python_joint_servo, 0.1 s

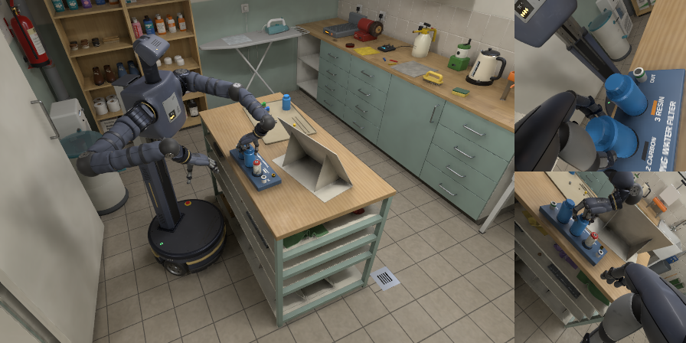R joints 126 89 -116 111 115 -68 -36, 432 -364 1093, 0 0 -100, 56 83 0, 96, tips 15 -12 123, 21 106 124, 4 106 125, -13 107 122, -28 104 102. L joints 84 0 -94 46 117 -109 -130, 516 2 967, -2 -2 -100, 100 0 -2, 49, tips 15 -14 124, 24 -78 125, 6 -78 125, -10 -43 56, -22 -42 51. Torso joints 729. Base. Camera 994 -1260 1930, -26 73 -63, 96 29 -5
right.servo_j([2.202, 1.555, -2.023, 1.940, 2.007, -1.192, -0.626])
right.gripper.move(0.096)
right.move_thumb(0.015, -0.012, 0.123)
right.move_index(0.021, 0.106, 0.124)
right.move_middle(0.004, 0.106, 0.125)
right.move_ring(-0.013, 0.107, 0.122)
right.move_little(-0.028, 0.104, 0.102)
left.servo_j([1.473, -0.006, -1.633, 0.809, 2.049, -1.894, -2.271])
left.gripper.move(0.049)
left.move_thumb(0.015, -0.014, 0.124)
left.move_index(0.024, -0.078, 0.125)
left.move_middle(0.006, -0.078, 0.125)
left.move_ring(-0.010, -0.043, 0.056)
left.move_little(-0.022, -0.042, 0.051)
torso.move(0.729)
base.move(0.000, 0.000, 0.000)

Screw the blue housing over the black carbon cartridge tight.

right.servo_j([2.203, 1.557, -2.022, 1.943, 2.007, -1.193, -0.623])
left.servo_j([1.480, -0.060, -1.657, 0.774, 1.985, -1.969, -2.436])
left.gripper.move(0.034)
left.move_thumb(0.019, -0.052, 0.113)
left.move_index(0.022, -0.058, 0.121)
left.move_middle(0.005, -0.060, 0.120)
left.move_little(-0.021, -0.042, 0.051)
